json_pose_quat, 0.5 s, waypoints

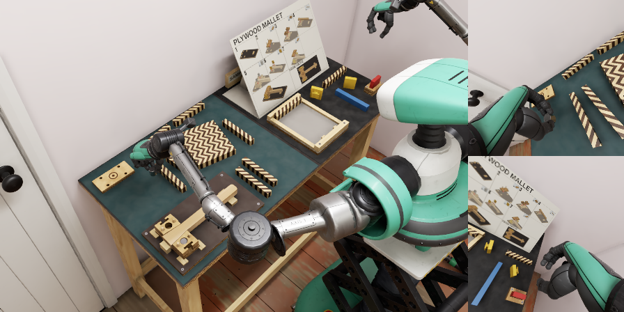R 521 -366 257, 0 0 -100, 100 -1 0, 25, tips 15 27 124, 23 67 125, 7 67 126, -10 40 66, -22 40 59. L 588 514 112, 1 2 -100, -97 -26 -1, 11, tips 15 -32 124, 24 -55 125, 7 -60 125, -10 -42 56, -22 -42 51. Base. Camera -228 837 1116, 52 -40 -75, -61 -79 0
{"right": {"position": [0.521, -0.366, 0.257], "rotation": [0.000, 0.710, 0.704, 0.002], "gripper": 0.025, "thumb": [0.015, 0.027, 0.124], "index": [0.023, 0.067, 0.125], "middle": [0.007, 0.067, 0.126], "ring": [-0.010, 0.040, 0.066], "little": [-0.022, 0.040, 0.059]}, "left": {"position": [0.588, 0.514, 0.112], "rotation": [0.008, -0.794, 0.608, 0.002], "gripper": 0.011, "thumb": [0.015, -0.032, 0.124], "index": [0.024, -0.055, 0.125], "middle": [0.007, -0.060, 0.125], "ring": [-0.010, -0.042, 0.056], "little": [-0.022, -0.042, 0.051]}, "base": [0.000, 0.000, 0.000]}

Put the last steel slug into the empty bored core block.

{"right": {"thumb": [0.015, 0.026, 0.124], "middle": [0.006, 0.067, 0.126], "little": [-0.022, 0.040, 0.060]}, "left": {"position": [0.458, 0.557, 0.110], "rotation": [0.000, -0.757, 0.654, 0.001], "gripper": 0.000, "thumb": [0.015, -0.041, 0.121], "index": [0.023, -0.050, 0.124], "middle": [0.006, -0.054, 0.122], "ring": [-0.011, -0.043, 0.056], "little": [-0.021, -0.041, 0.051]}}
